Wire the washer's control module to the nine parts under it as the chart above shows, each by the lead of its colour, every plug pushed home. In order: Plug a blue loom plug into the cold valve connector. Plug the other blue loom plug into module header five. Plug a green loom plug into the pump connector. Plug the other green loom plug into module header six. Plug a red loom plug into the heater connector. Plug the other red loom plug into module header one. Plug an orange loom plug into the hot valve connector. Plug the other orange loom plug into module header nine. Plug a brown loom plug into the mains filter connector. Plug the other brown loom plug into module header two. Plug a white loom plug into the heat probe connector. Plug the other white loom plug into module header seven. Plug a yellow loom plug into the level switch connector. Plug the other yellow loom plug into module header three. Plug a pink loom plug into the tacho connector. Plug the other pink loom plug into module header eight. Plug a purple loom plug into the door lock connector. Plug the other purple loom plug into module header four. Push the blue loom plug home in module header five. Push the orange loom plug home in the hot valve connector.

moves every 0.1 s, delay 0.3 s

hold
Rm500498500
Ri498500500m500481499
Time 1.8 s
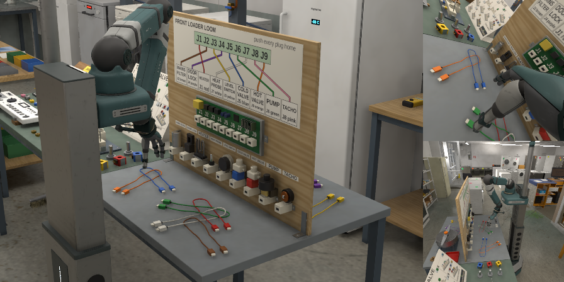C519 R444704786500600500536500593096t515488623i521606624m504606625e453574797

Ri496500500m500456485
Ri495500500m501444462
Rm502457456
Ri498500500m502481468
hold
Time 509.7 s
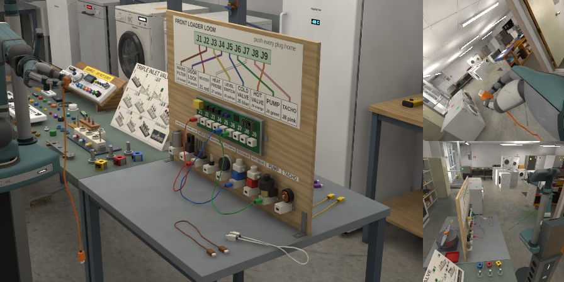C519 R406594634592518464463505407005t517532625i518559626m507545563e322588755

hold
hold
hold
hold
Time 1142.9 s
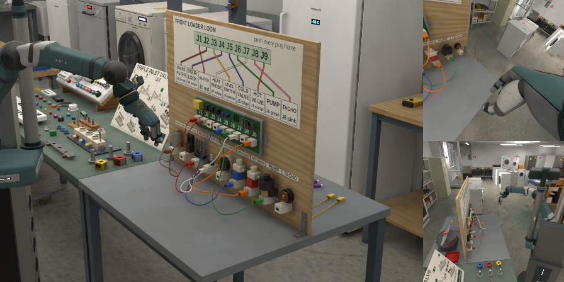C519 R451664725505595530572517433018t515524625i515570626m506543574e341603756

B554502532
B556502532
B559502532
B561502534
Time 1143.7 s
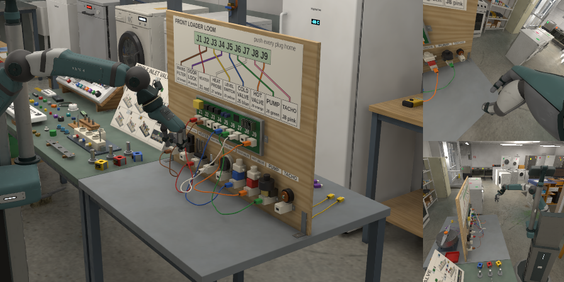C519 R469664711500595531583517447018t515524625i515570626m506543574e356603721

B570503539
B571503539
B573503541
B574503542
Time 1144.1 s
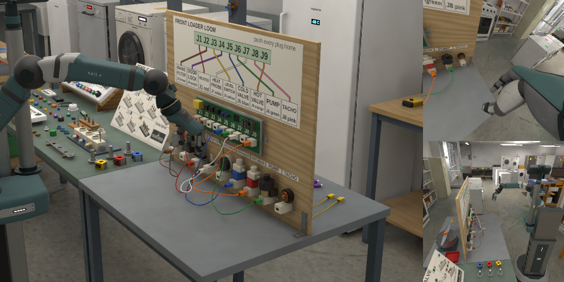C519 R484664703495595530589517458018t515524625i515570626m506543574e369603700

B574503542
B576503543
B576503543
R501500500 B576503543
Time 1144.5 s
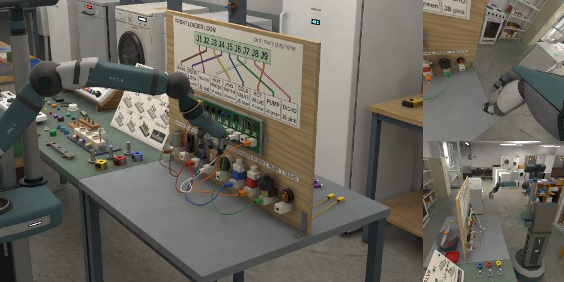C519 R497664697492595530593518469018t515524625i515570626m506543574e385603679

B576503543
B575504543
B575504544
B575503541
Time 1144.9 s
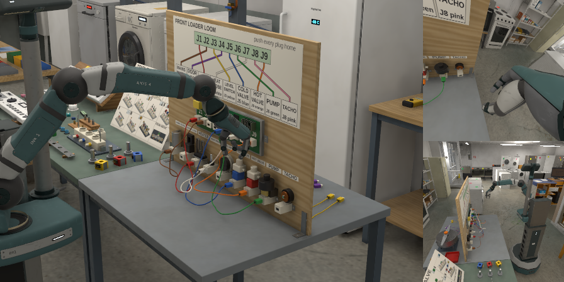C519 R514664693488595528597517481018t515524625i515570626m506543574e405603660

B575503540
B574503542
B573504542
B571503540
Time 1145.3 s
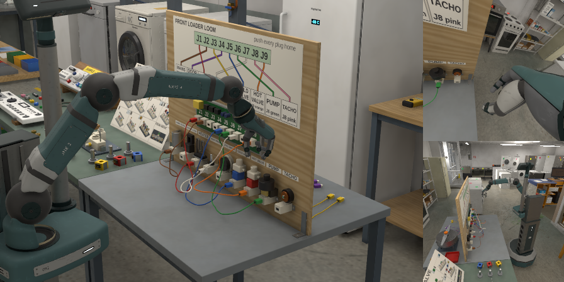C519 R533664691484595526598517496018t515524625i515570626m506543574e427603644

B570503539
B569503538
B568503538
B565503535
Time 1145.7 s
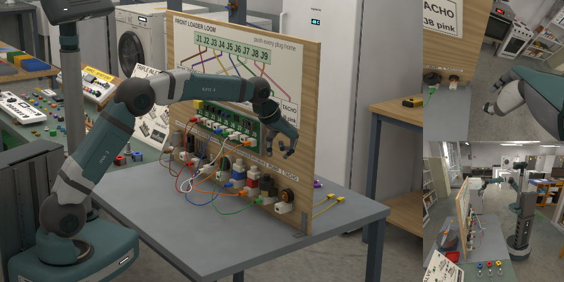C519 R547664692481595524598518507018t515524625i515570626m506543574e451603631

B564503534
B562502532
B559502531
B556502530
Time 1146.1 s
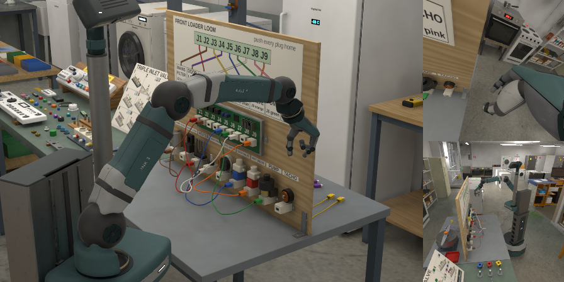C519 R563664695478595521596518521018t515524625i515570626m506543574e473603622

B555502529
B552501526
R500500499 B549501525
B546501524
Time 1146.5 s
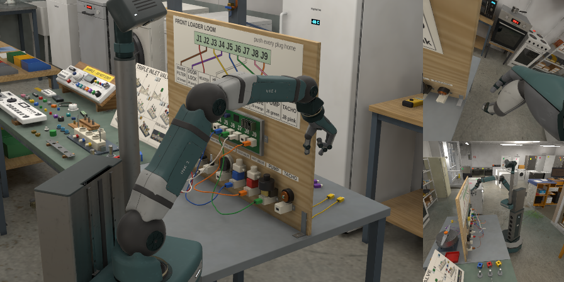C519 R576664698476595519594518531018t515524625i515570626m506543574e495603617

B543501523
B540501521
B537501519
R500500500 B533501517
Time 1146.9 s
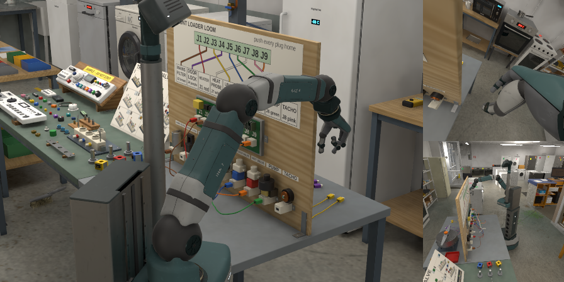C519 R585664701475595517591518537018t515524625i515570626m506543574e512603614

B530500514
B527500512
R501500499 B524500512
B520500511
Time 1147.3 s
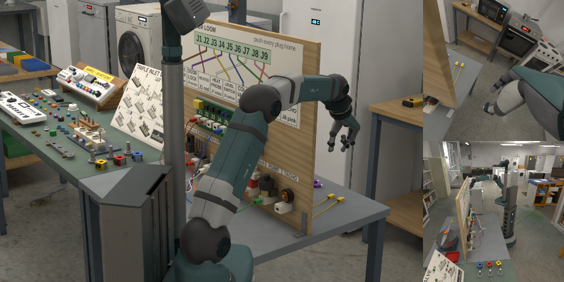C519 R593664705473595515588518543018t515524625i515570626m506543574e526603613

R499499500 B516500509
B513500508
B509500507
B505500504
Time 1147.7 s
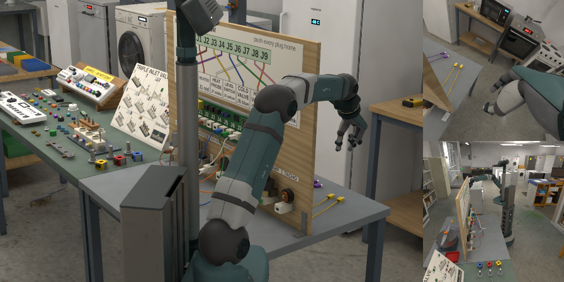C519 R599664706473595514587518547018t515524625i515570626m506543574e535603612

hold
hold
hold
hold
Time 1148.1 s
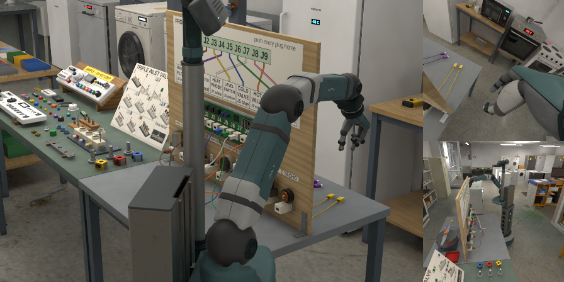C519 R601664707473595514586518548018t515524625i515570626m506543574e539603612

hold
hold
hold
hold
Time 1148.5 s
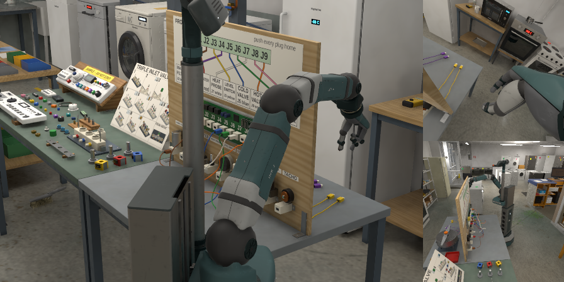C519 R601664707473595514586517548018t515524625i515570626m506543574e539603612

B501500501
B504500503
B509500506
B513500509
B518500512
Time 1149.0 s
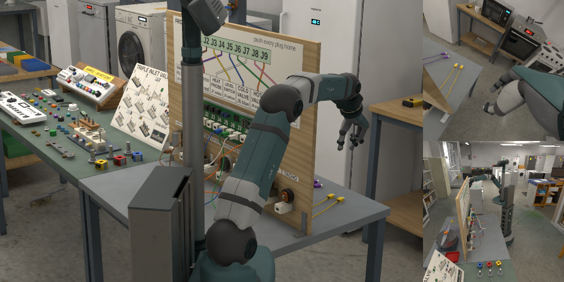C519 R601664708473595514586517548018t515524625i515570626m506543574e539603612

B522500515
B526500518
B530500521
R500500500 B534501524
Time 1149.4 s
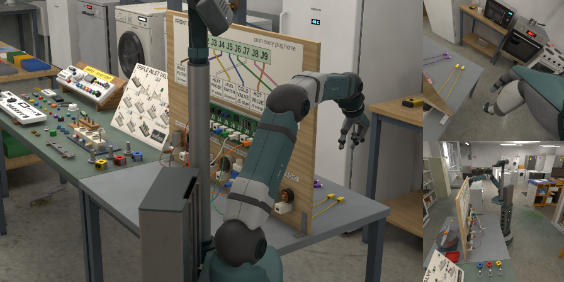C519 R602664710472595513584517551018t515524625i515570626m506543574e543603613

R500500500 B537501527
B541501529
R500500500 B545501532
B549502536
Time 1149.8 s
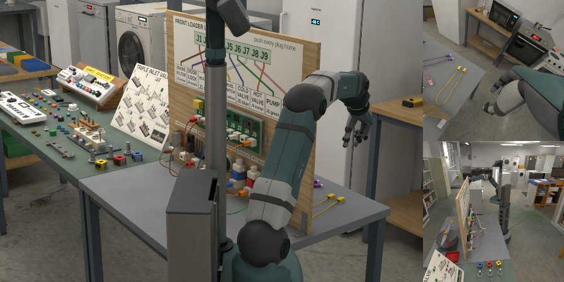C519 R606664716472595511580517557018t515524625i515570626m506543574e553603614

B552502539
B555502540
B558502542
R500500500 B560502544
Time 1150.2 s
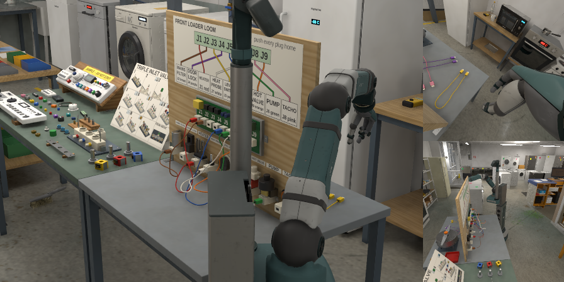C519 R611664724470595508574517565018t515524625i515570626m506543574e568603617

B563503546
B565503549
B568503550
B570503550
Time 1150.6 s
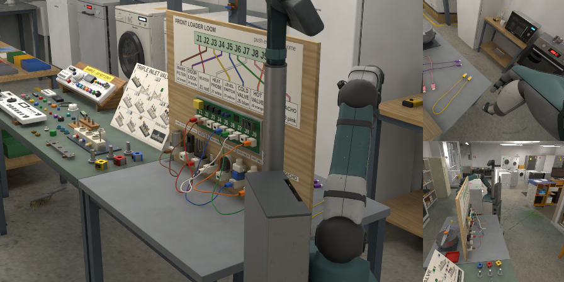C519 R616664735470595504565518574018t515524625i515570626m506543574e587603623

B571504552
B572504553
B573504553
B574504553
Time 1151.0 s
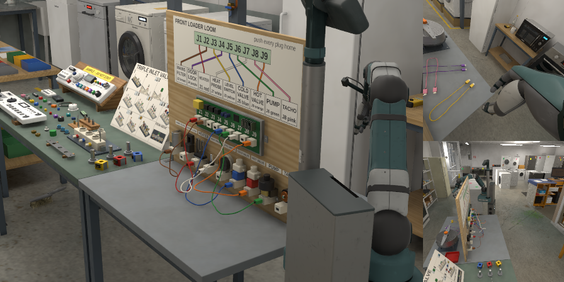C519 R619664749469595499553517583018t515524625i515570626m506543574e607603634

B575504554
B575504554
B576504555
B575504555
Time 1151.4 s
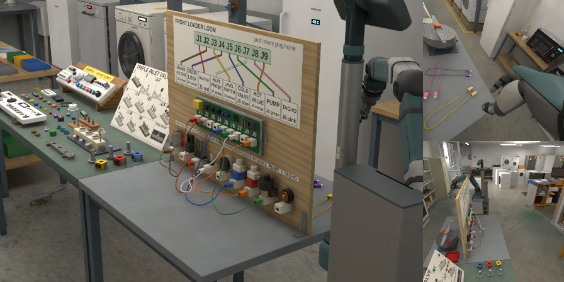C519 R620664764470595494538517591018t515524625i515570626m506543574e628603648

B574504554
B573504553
R499500500 B573504553
B572504552
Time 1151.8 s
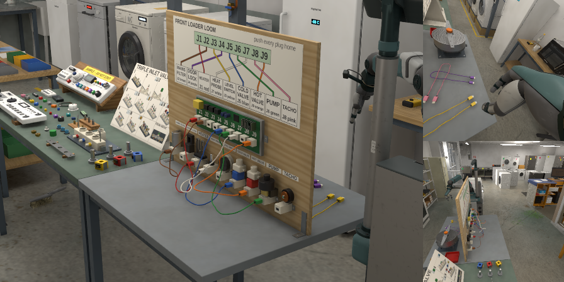C519 R619664779471595489522518596018t515524625i515570626m506543574e646603667

B570504551
B569504550
B567504548
B566504545
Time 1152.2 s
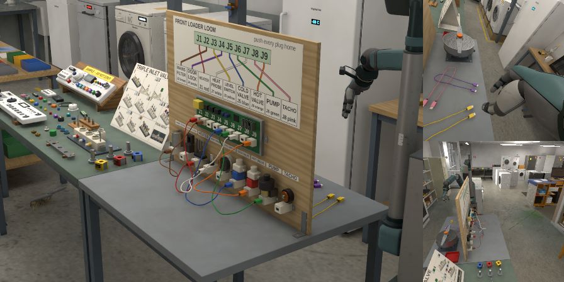C519 R616664794473595485506518598018t515524625i515570626m506543574e661603688

B563503543
B560503540
B557503539
B554502537
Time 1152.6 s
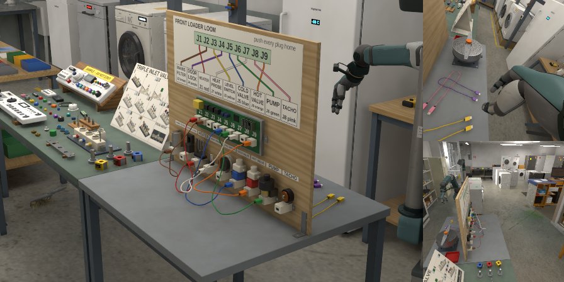C519 R609664807476595481491518598018t515524625i515570626m506543574e670603709

B551502533
B548502531
B545501529
R500500500 B541501526
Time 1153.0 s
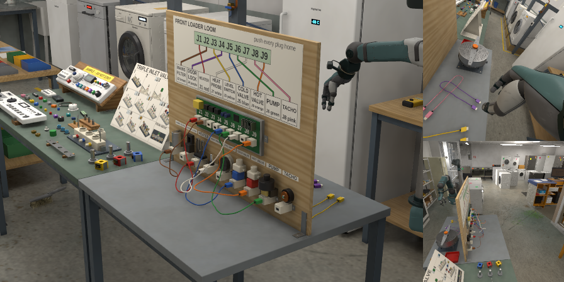C519 R604664817479595478479518596018t515524625i515570626m506543574e676603728

B537501524
B533501522
B529501518
R501499500 B525500515
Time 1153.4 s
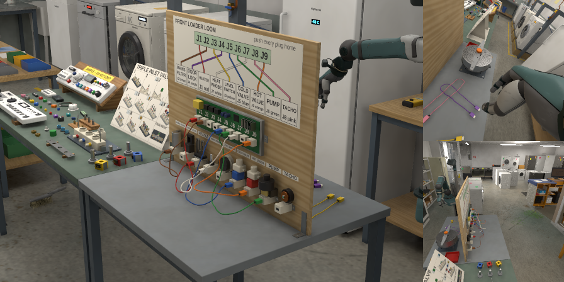C519 R598664824481595476469518594018t515524625i515570626m506543574e680603743

B521500511
B517500510
R500500499 B513500509
B508500506
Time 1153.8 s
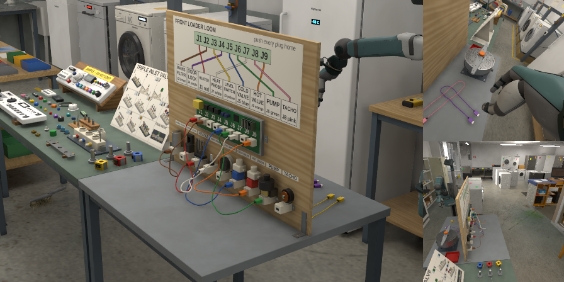C519 R595664828483595475464518592018t515524625i515570626m506543574e681603754

hold
hold
hold
hold
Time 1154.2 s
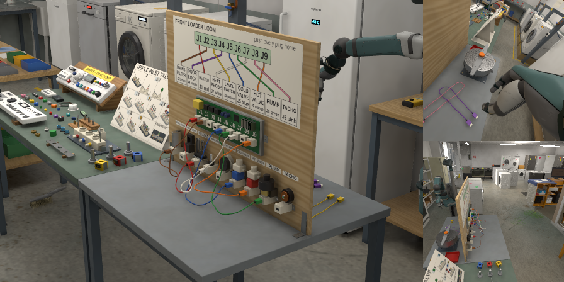C519 R594664832483595475462518591018t515524625i515570626m506543574e681603759

hold
hold
hold
hold
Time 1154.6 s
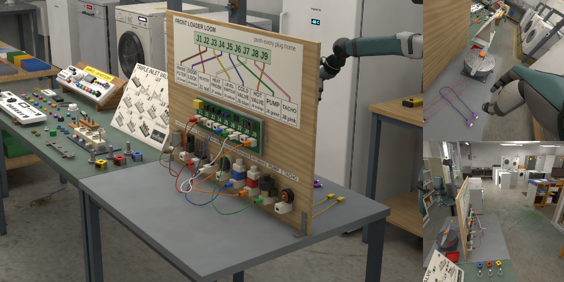C519 R594664831483595475462518591018t515524625i515570626m506543574e681603759

hold
R500502497501494496500
R500505493502487492500
R499509490502481489500
R499511488502477487500
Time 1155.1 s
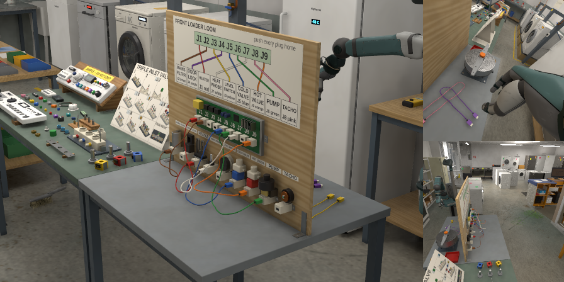C519 R593664831483595475462518591018t515524625i515570626m506543574e681603759

R499511487502474486500
R499512486501473486500
R499512485501473487500
R500512485500472488500
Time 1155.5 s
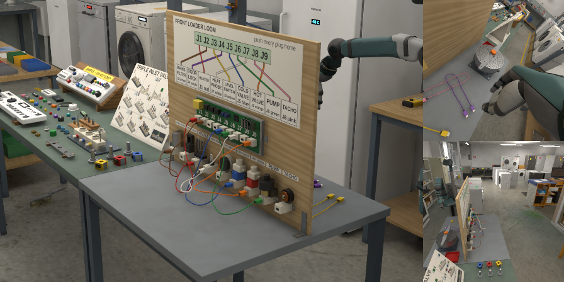C519 R594667828501597475445521581018t515524625i515570626m506543574e678606760

R501511486500472488500
R501512486499472489500
R501512485498472489500
R502512485498472489500
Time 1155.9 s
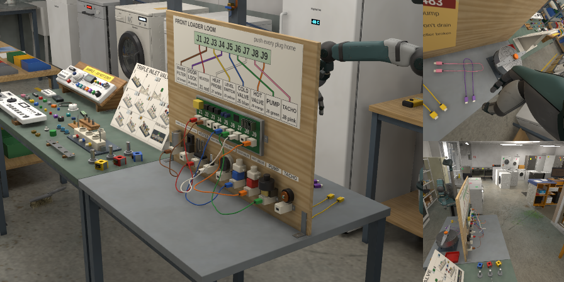C519 R595672822529594483423534554018t515524625i515570626m506543574e672611762

R502512486497472490500
R502512486497472491500
R503512486496471491500
R504512486495471492500
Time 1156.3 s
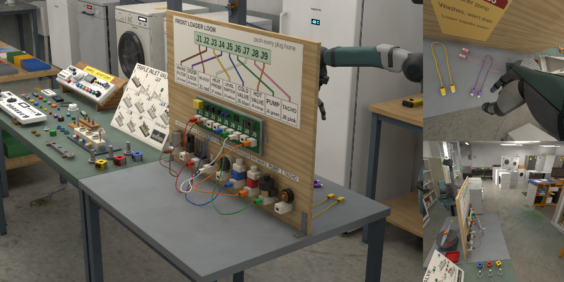C519 R596677816550586501414550513018t515524625i515570626m506543574e666616762

R504512486495472492500
R505512487494472493500
R505511487493472493500
R505511487492472493500
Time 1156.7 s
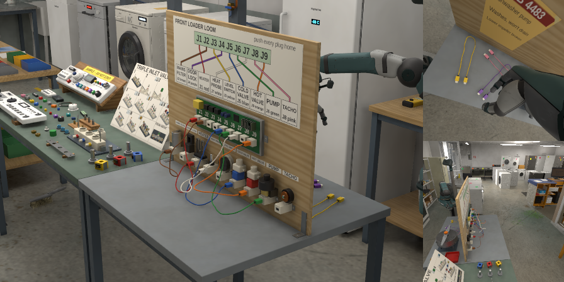C519 R597682811557580517422559478018t515524625i515570626m506543574e662620762

R505511487492472494500
R505511487491472494500
R506511487490472494500
R506512488489472495500
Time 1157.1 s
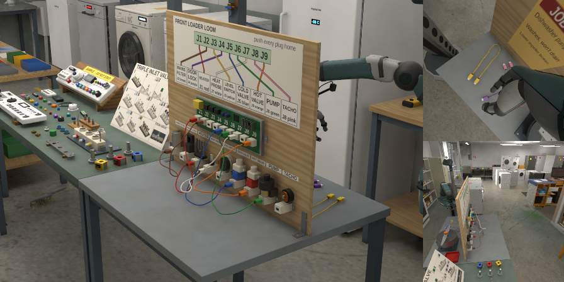C519 R599687806554577534446563444018t515524625i515570626m506543574e659622760

R507512489489473495500
R507511489488473495500
R507511489487473496500
R506511489486474496500
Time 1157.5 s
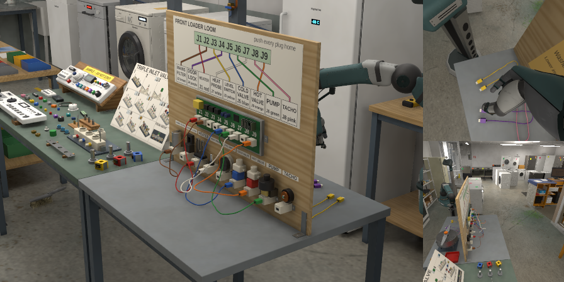C519 R601692801544578544481556419018t515524625i515570626m506543574e657624758

R507510489485474496500
R507511490484475497500
R507511491483476497500
R506513491482476497500
